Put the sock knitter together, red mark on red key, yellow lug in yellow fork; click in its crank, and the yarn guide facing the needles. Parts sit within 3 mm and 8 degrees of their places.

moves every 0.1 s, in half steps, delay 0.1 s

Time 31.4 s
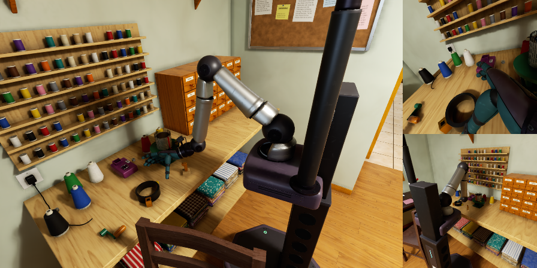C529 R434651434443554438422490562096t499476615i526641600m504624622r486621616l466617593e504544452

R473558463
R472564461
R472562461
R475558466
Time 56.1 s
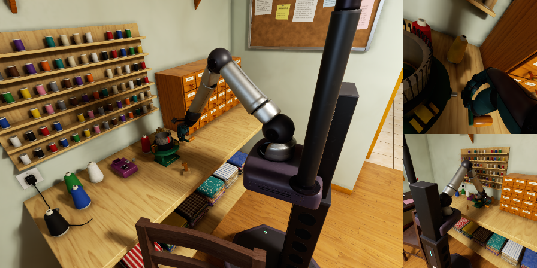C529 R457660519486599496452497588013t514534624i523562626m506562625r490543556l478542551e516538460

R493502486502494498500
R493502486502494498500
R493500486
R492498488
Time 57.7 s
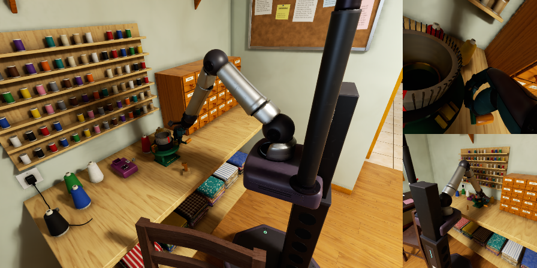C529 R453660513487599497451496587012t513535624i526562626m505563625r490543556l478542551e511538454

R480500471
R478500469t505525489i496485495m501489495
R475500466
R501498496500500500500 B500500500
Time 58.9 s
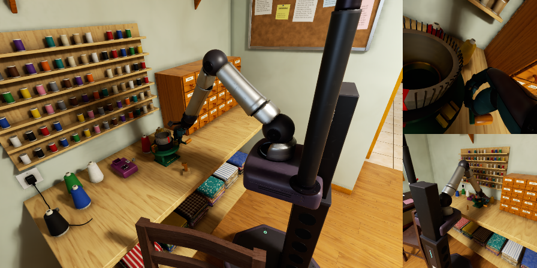C529 R453660513487599497451496587013t513536623i525563626m505564625r490543556l478542551e511538454

R497494495t500497500i500503500m500503500
R499482496t500496500i500505500m500505500
R502466498t501484500i500513499m501515500r500498504l501498502
R505444503i499512499m502516500r500499503l501498503
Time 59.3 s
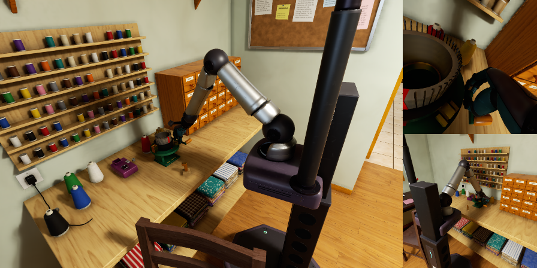C529 R453658513487599497450496587026t513530624i525570626m505571625r490543556l478541551e512537454

R513430507t501489501i498507500r500498507l501498506
R515428507i499501500m500499500r500500504l500499505
R515432507i499498500r500500504l500499503
R511452505t501500500r500500502l500500502
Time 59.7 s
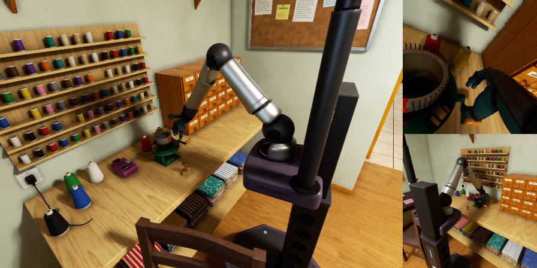C529 R455648514487599497450496586044t514518625i524576626m506578625r490541563l478539557e515531449

R506472501m500498501r500500502l500500502
Rm500499500
Rr500500502
R502496500r500499501
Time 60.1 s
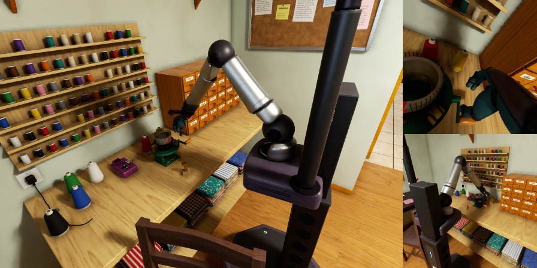C529 R455645514487599497450496586042t515519624i524575625m506576625r490541565l478539559e516530447

Rr500499501
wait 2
Rt500499500i500502500m500499500
Rt500492501i499509501m499491497
Rt500482501i496520501m499475480
Rt500474500i493525499m500470459
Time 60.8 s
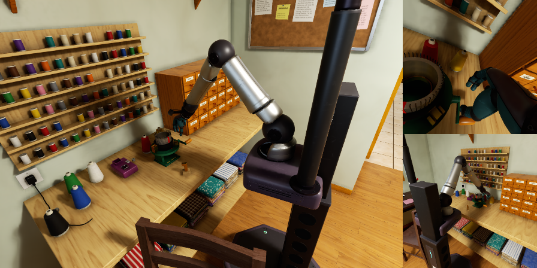C529 R455644514487599497450496586046t515515625i523581626m505570623r490540566l478539559e516530447

Rt500477498i494521497m501479459
Ri495511497
Rm501500488
Rm500500494
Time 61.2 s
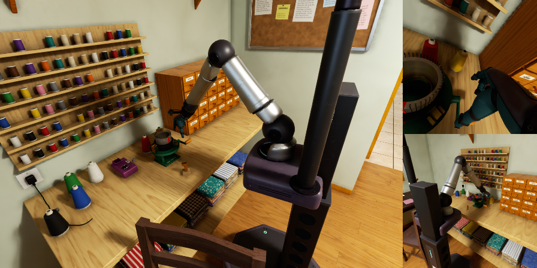C529 R455644514487599497450496586070t515489623i516605624m506543579r490540566l478539559e516530447

Rt500499500
R503496497500496500500t500515501i500489502
R504488493498488500500t500511501
R503478486498476502500t500513501i500487501
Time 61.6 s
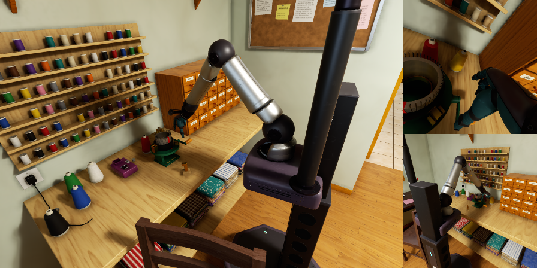C529 R455644514487599497449496586063t515494624i515599625m506544575r490540566l478539559e517529448

R504468482498466502500i500489500
R505462477498456502500t500505499i500490500
R504456474498452502500t500509500i500489500
R504454472498448502500t500510500i500489500
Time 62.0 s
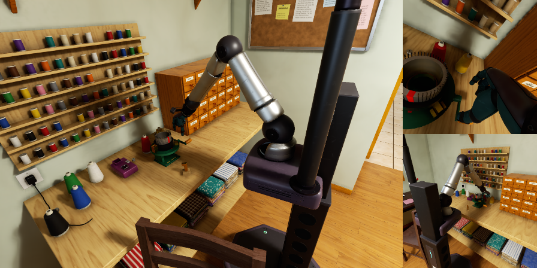C529 R456640511488599493435497576045t515504625i515585626m506543575r490540566l478539559e530526456

R504452472498448502500t500509500i500491500
R504454470498448502500t500508500
R504456470497448503500t500500499i500496499
R503460468497448503500t501509499i501487498m500500498r500500498l501500499
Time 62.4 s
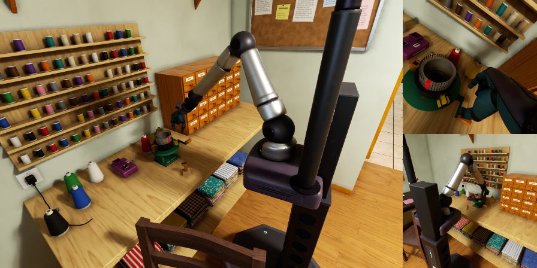C529 R456633507490599489417498555029t515515625i515575626m506543574r490540566l478539559e542525464

R503464466498448502500t500500499i500498500m500501500r500500501l501500500
R504470464496448501500t501511499i501491499m500500499r500500499l501500499
R505476460496448501500t500500501i499506501m500500501r500500501l500500501
R505480460496446501500i499505500
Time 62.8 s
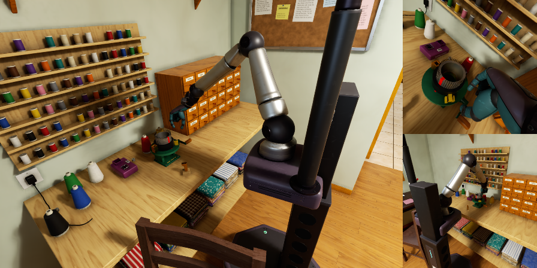C529 R457628501493599485405498530019t515521624i516567625m506544573r490540565l479539559e550527469

R505484456498446502500t499497500
R503488456496448499500
R504490454496448499500
R504492454496448499500
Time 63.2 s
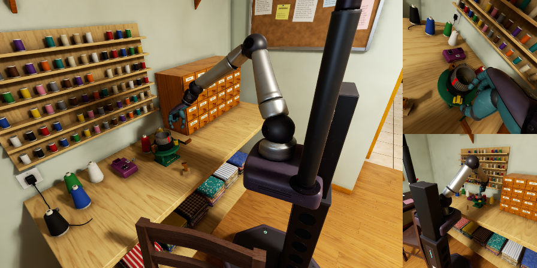C529 R457626494499598482400498499025t515519624i515574625m506543574r490540566l479539560e553529473

R504494454498448500500
R506494454498448500500
R504496454498448500500
R504498454496448499500
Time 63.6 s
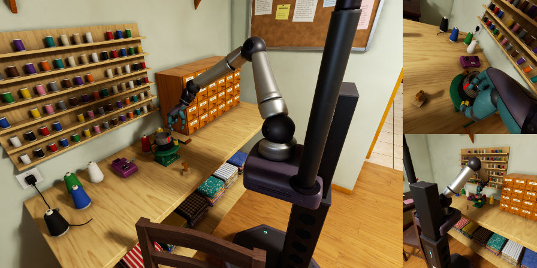C529 R458625488503598481403498475025t515519624i515574625m506543574r490540566l479539560e552533476

R504502454496448499500
R504504454497448497500
R504504454498448498500
R504506454498448498500
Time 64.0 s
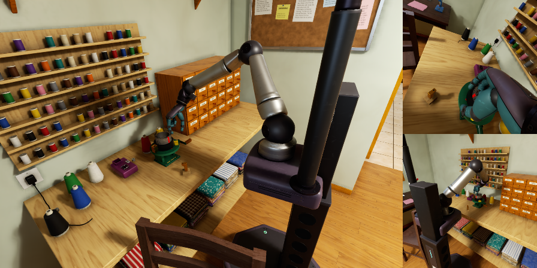C529 R459626480510598482416499446025t515519624i515574625m506543574r490540566l479539560e548537479

R504508454498448498500
R504510454498448498500
R503514456498448498500
R503518456498448498500
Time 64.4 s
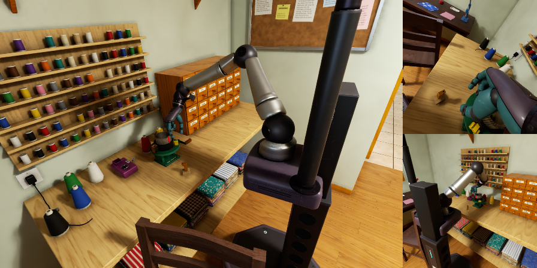C529 R459627473516598485434499425025t515519624i515574625m506543574r490540566l479539560e543541481

R503522458498448498500
R503528460498448498500
R504532462498448498500
R504538464500448498500
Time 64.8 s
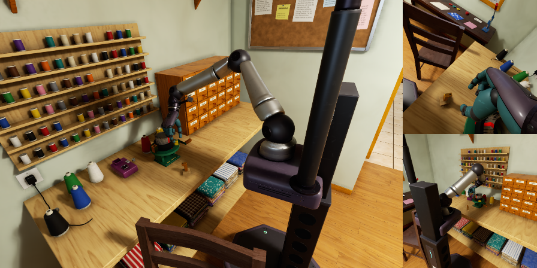C529 R460631467521597489457499410025t515519624i515574625m506543574r490540566l479539560e536546483

R504542464501448496500
R503544466501448496500
R505544468501448496500
R504542470500450498500
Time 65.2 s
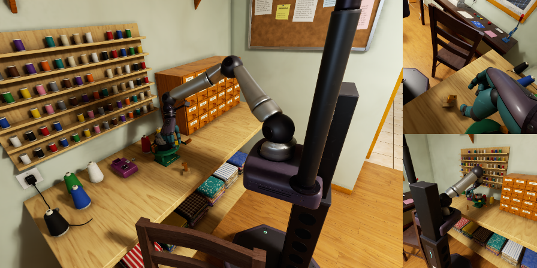C529 R460638462525597496483500401025t515519624i515574625m506543574r490540566l479539560e527551482

R504538472500454498500
R504534474500462498500
R503528478500468498500
R503520484500476500500
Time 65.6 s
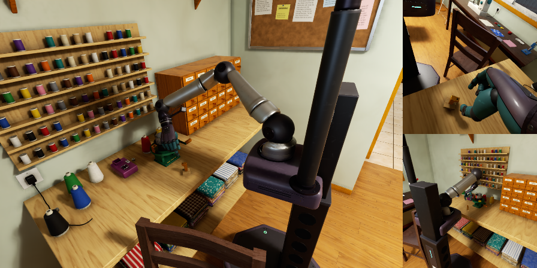C529 R460643459526597501503500400025t515519624i515574625m506543574r490540566l479539560e521556481

hold
hold
hold
R502500498
